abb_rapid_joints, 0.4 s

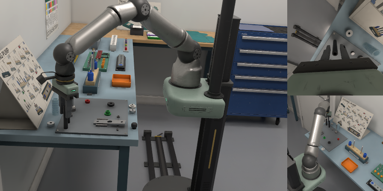R joints -34 52 8 67 -7 62 3, 554 407 66, 0 -1 -100, 64 -77 1, 31. Torso joints 544. Base. Camera 348 1527 598, -7 -93 -37, -100 4 7
MoveAbsJ [-34.3,52.2,7.9,67.0,-7.5,61.5,3.0], vmax, fine, tool0;
g_MoveTo 31.4;
Set_torso [544.1];
Set_base [0.0,0.0,0.0];

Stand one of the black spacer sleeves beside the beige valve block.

MoveAbsJ [-34.3,52.3,7.8,67.2,-7.5,61.1,3.0], vmax, fine, tool0;
Set_base [0.0,0.1,0.0];
